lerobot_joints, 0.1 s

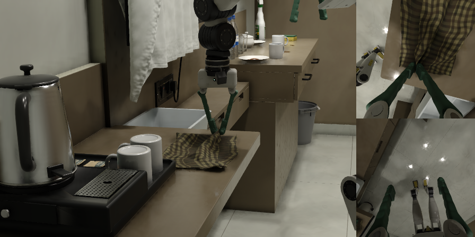R joints 160 -2 -109 94 -67 35 -173, 512 23 1010, 0 0 -100, 0 -100 0, 124. L joints 97 128 -102 123 -52 -4 46, 117 659 773, 0 0 -100, 58 81 0, 2. Torso joints 336. Camera -1189 1466 1182, 86 -45 -24, -47 -88 -3
{"right_j1.pos": 160.3, "right_j2.pos": -2.4, "right_j3.pos": -109.0, "right_j4.pos": 94.0, "right_j5.pos": -66.6, "right_j6.pos": 34.5, "right_j7.pos": -172.5, "right_grip.pos": 100, "left_j1.pos": 96.9, "left_j2.pos": 128.3, "left_j3.pos": -102.4, "left_j4.pos": 123.5, "left_j5.pos": -52.4, "left_j6.pos": -3.6, "left_j7.pos": 46.3, "left_grip.pos": 2, "t1.pos": 336.4}

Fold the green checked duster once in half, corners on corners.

{"right_j1.pos": 160.4, "right_j2.pos": -2.4, "right_j3.pos": -109.0, "right_j4.pos": 94.1, "right_j5.pos": -66.6, "right_j6.pos": 34.5, "right_j7.pos": -172.5, "right_grip.pos": 100, "left_j1.pos": 96.9, "left_j2.pos": 128.8, "left_j3.pos": -103.2, "left_j4.pos": 124.5, "left_j5.pos": -51.7, "left_j6.pos": -4.4, "left_j7.pos": 46.0, "left_grip.pos": 10, "t1.pos": 336.4}
